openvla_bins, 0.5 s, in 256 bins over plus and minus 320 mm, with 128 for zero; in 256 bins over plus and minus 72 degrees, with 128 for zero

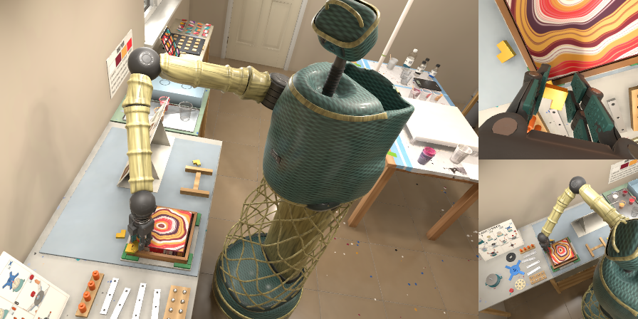R -378 309 1278, -23 71 67, 74 57 -35, 35. Base. Camera 2067, 16 -71 -68

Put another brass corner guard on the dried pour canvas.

178 139 128 120 166 174 57 128 128 128
